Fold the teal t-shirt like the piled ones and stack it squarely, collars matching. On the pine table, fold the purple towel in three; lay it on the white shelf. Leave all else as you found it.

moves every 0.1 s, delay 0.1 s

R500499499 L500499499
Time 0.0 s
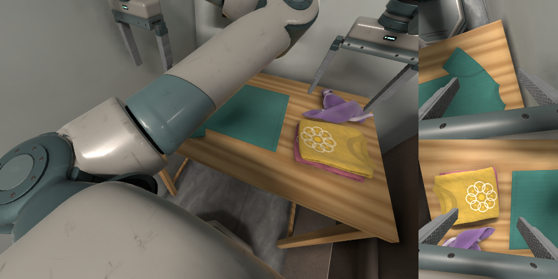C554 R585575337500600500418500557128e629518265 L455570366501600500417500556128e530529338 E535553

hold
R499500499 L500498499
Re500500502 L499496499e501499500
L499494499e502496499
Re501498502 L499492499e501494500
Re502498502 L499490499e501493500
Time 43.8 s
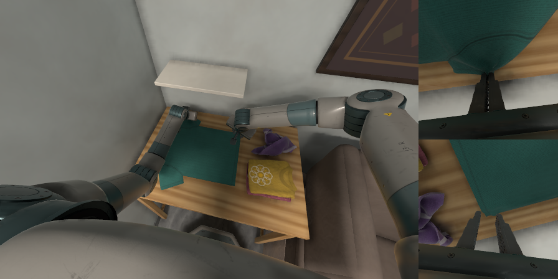C555 R537675381509590542420482557032e597573318 L471688430515573566402500522003e435645304 E514554

R507499489500502500500 L510499493500502500500 B505499506
R505499492 L506498495 B503499504
L503499497
hold
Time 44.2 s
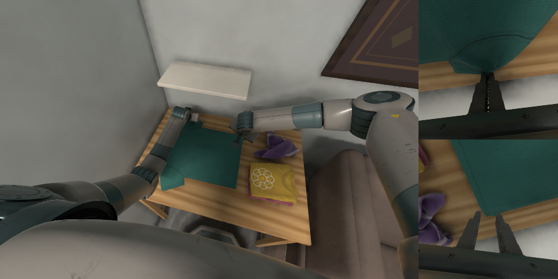C555 R540675377510590542421482559032e600573316 L474688428516573566403500524003e436646302 E514554

hold
hold
hold
L500498499
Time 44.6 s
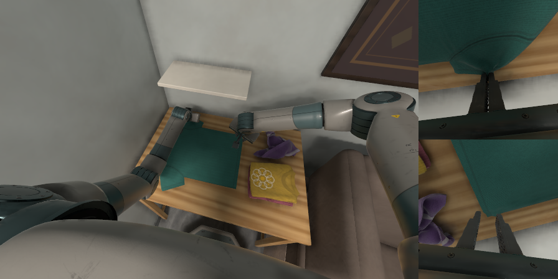C555 R540675377510590542421482559032e600573317 L475688428517573566403500524003e436646302 E514554

hold
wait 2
R501500501498505504500
R501502503496510508500
R502503505495514511500
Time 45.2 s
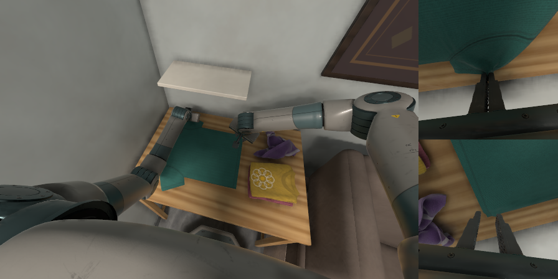C555 R540675377509591540423481561032e601573316 L475688428517573566403500524003e436646302 E514554

R502504505494515511500
R501504505494515512500
R502504505494515512500
R502504505495515512500
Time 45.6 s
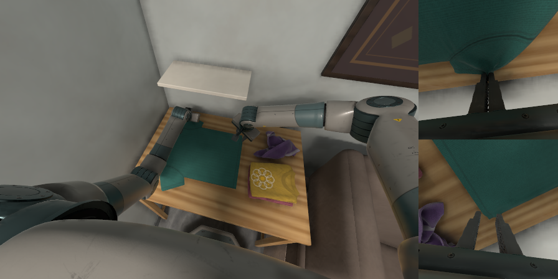C555 R541677379504594533438477575032e603576315 L475688428517573566403500524003e436646302 E514554

R502503505495515512500
R502504505494515512500
R501504505494515512497
R501504505494515512500
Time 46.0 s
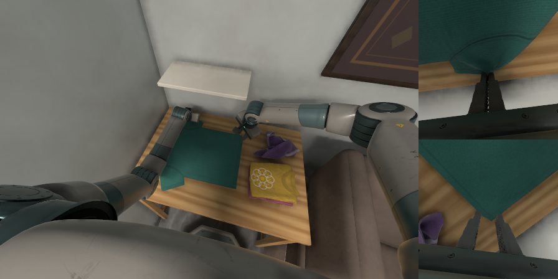C555 R541679381495596526456475586032e604580313 L474688428517573566403500524003e436646302 E514554

R501504505494515511500
R502504504494514510500
R501504505494514508500
R501504505494514507500
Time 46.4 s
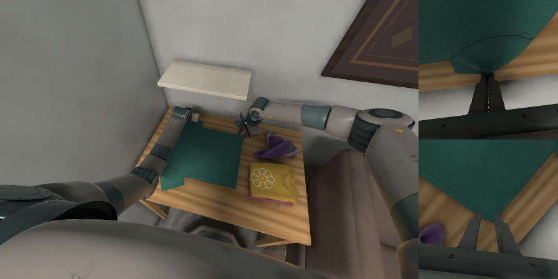C555 R542680383487597520474477594029e605583312 L474688428517573566403500524003e436646302 E514554

R500505505494515506500
R500505504493515505500
R499504505493514505500
R499504505493514506500
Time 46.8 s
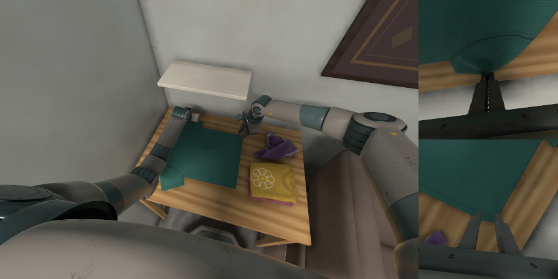C555 R542682385484597516490482598029e603585312 L474688428517573566403500524003e436646302 E514554

R500505504494514506500
R499505504494514506500
R499505505494514505500
R498505505493514505500
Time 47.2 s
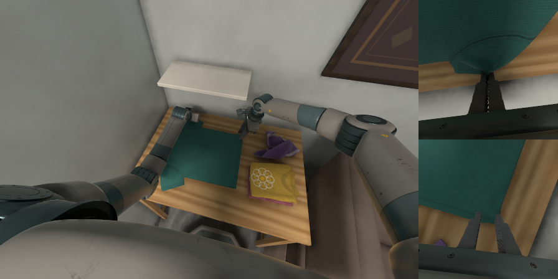C555 R541684387479597510509491599029e598589313 L474688428517573566403500524003e436646302 E514554

R499505505493514505500
R499503502495510504500
hold
hold
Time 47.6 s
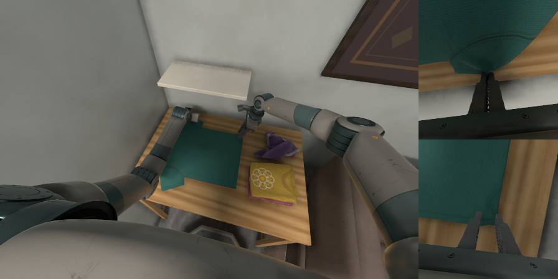C555 R541686389475597506523500597029e595591313 L475688428517573566403500524003e436646302 E514554

R501499499
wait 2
R500499499
R500501499
R500504498
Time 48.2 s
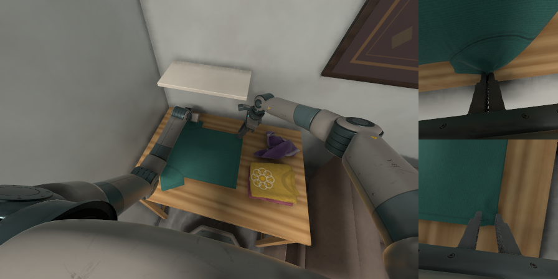C555 R541686389475597507524500597029e595591313 L475688428517573566403500524003e436646302 E514554

R500506497
R500508497
R500508497
R500508498
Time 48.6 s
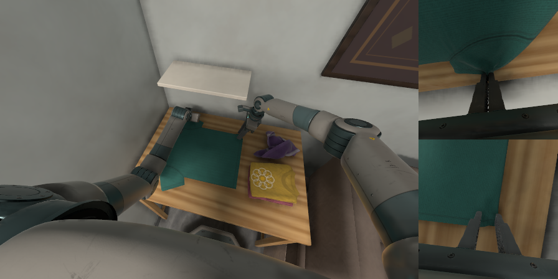C555 R541688389475597507524500597029e594592313 L474688428517573566403500524003e436646302 E514554

R500506499
R500506499
hold
hold
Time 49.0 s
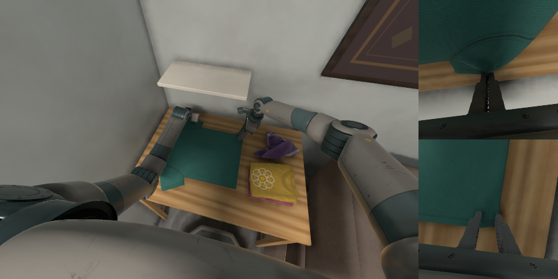C555 R541691388475597506524500597029e593594313 L475688428517573566403500524003e436646302 E514554

R500500498501500500494
R499500497
R499500497500500500494
R499500496
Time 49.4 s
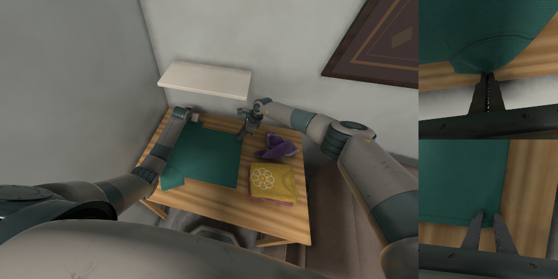C555 R541691388475597507524499597017e594594313 L475688428517573566403500524003e436646302 E514554

R500500496500500500494
R499500496
R500500496500500500497
R500500496
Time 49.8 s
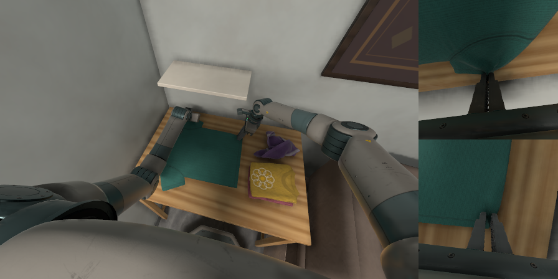C555 R541691388475597507524499597011e594594312 L475688428517573566403500524003e436646302 E514554

R500500495500500500495
hold
R500500496
R500500497
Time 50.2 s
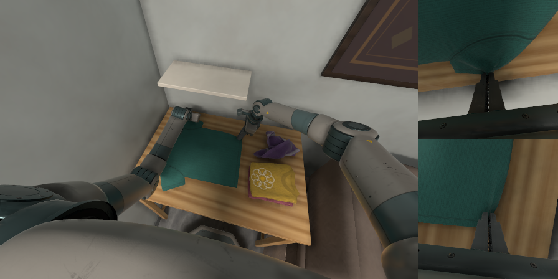C555 R540691387475597507524499597003e595594312 L475688428517573566403500524003e436646302 E514554

hold
hold
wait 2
R500497497502500499500 L499490494502500500500
R500494496505500499500 L498482490503500499500
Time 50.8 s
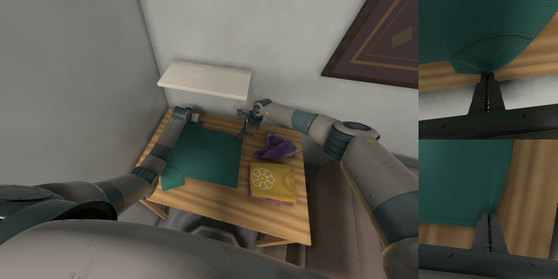C555 R540691386475597507524499597003e595594312 L475688428517573566403500524003e436646302 E514554

R500491495507500498500 L496476486505500499500
R499489495507500499500 L496474484505500499500
R499489495507500499500 L495476482505500499500
R499490495507500499500 L495478482505500498500
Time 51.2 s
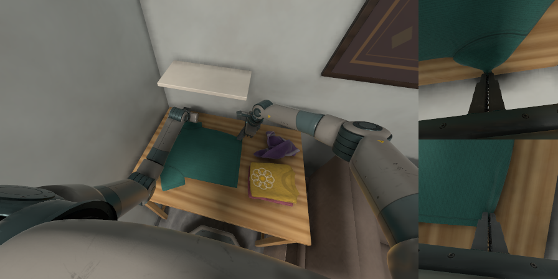C555 R540689385477596515524491597003e601591310 L473680423517569570403500524003e433649296 E514554

R500491494507500498500 L495481481505500498500
R499491494507500498500e512492497 L495482481505500498500
R499492493507500498500e511492497 L495483479505500499500
R499492493507500499500 L494485478504500499500
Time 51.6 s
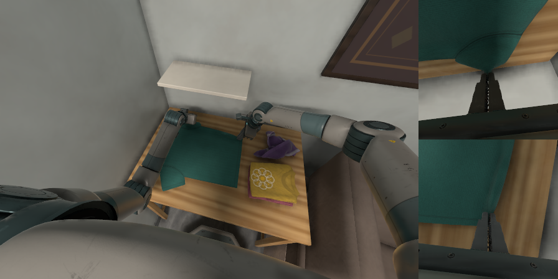C555 R540686384479595523524482595003e606589309 L471674416519565574403500524003e429651289 E514554

R498493492507500499500 L494486477504500499500
R499493492507500498500 L494487475
R498493491508500498500 L494488474503500499500
R498494491508500498500 L493489474503500499500
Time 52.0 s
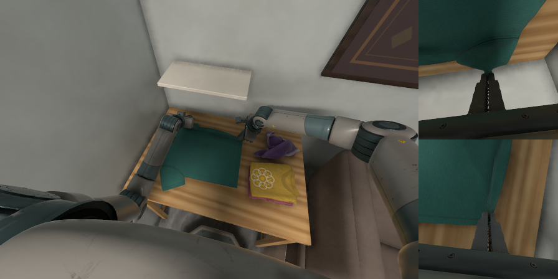C555 R539684381481593531523474594003e610588307 L469670409519562576403500525003e426654282 E514554

R498495491508500498500 L493492474503500499500
R499496491507500498500 L494494474503500500500
R498498491506500499500 L494497475503500500500
R499499491506500499500 L494499475503500499500
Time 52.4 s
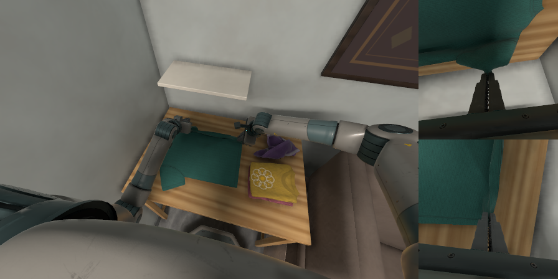C555 R539683379483591538523466591003e612588306 L468668401520559578403500525003e424655275 E514554

R499500491506500499500 L494501476503500499500
R499499491506500499500 L494502477503500499500
R498500491505500499500 L494504477503500499500
R498500491505500499500 L494504478503500499500
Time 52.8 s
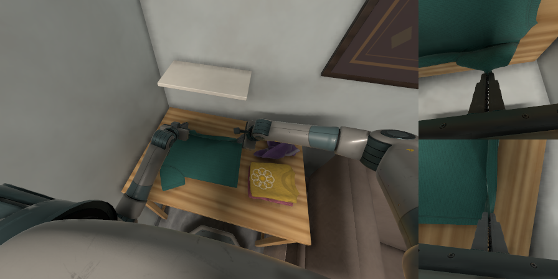C555 R539683376484588544522460589003e615592302 L465669393520556580403500525003e420657264 E514554

R498501491505500498500 L494505479503500499500
R499501491505500498500 L495505481503500499500
R499501492505500499500 L495506482503500500500
R499501492505500499500e502506495 L496507483503500500500
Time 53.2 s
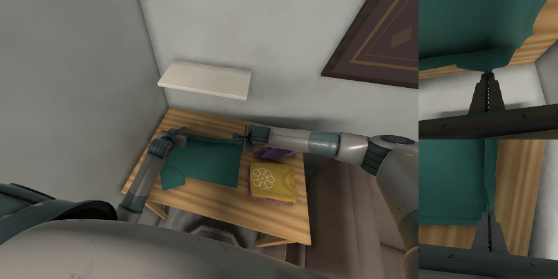C555 R538683374485586549521454586003e616595300 L464671386521553582403500525003e418657255 E514554

R499502493504500499500 L496507484503500499500
R499502493504500499500 L497508485503500499500
R499503493504500499500 L496510485503500499500
R499503493504500499500 L497510486503500499500
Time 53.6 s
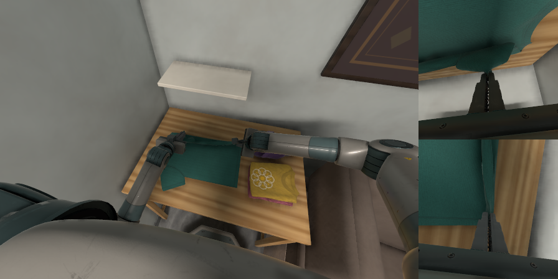C555 R538685372486584553521450584003e617597299 L462674382521551584403500525003e417657247 E514554

R498504493504500499500 L497511487503500499500
R499504495504500499500 L498511489503500499500
R499503496 L498508493
hold
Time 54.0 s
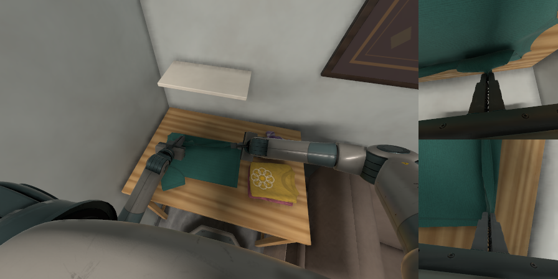C555 R537686370487582556520447582003e617600297 L462678378522548585403500525003e417656241 E514554

L499501498
hold
hold
hold
L500500499500500501510
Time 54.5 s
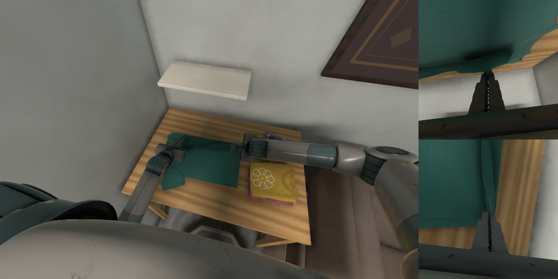C555 R537686370487581557520446582003e617600296 L461678378522547585403500525003e417656241 E514554

L500503498499500501511
L500504497498500501500
L499505496497500501505
L499506495497500501500
